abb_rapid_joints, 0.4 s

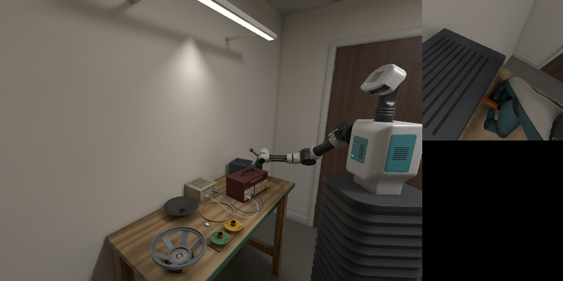R joints 13 47 63 29 -64 108, 428 -666 26, 53 20 -83, -31 -86 -40, 12, tips 17 28 106, 18 66 108, 7 44 72, -10 41 62, -22 39 57. Torso joints 439. Base. Camera 681 849 646, 5 -98 -22, -100 -5 0
MoveAbsJ [12.9,47.5,63.1,29.1,-64.4,108.0], vmax, fine, tool0;
g_MoveTo 12.2;
Set_thumb [16.8,27.9,106.4];
Set_index [17.5,66.3,107.8];
Set_middle [6.7,43.9,72.5];
Set_ring [-9.9,40.8,62.0];
Set_little [-21.8,39.4,56.5];
Set_torso [438.7];
Set_base [0.0,0.0,0.0];

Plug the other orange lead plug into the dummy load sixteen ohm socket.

MoveAbsJ [11.3,48.8,65.6,30.3,-65.4,109.3], vmax, fine, tool0;
g_MoveTo 11.3;
Set_thumb [16.9,28.2,106.4];
Set_index [17.3,65.6,107.8];
Set_middle [5.7,43.1,73.7];
Set_ring [-9.9,40.6,65.0];
Set_little [-20.8,39.4,59.1];
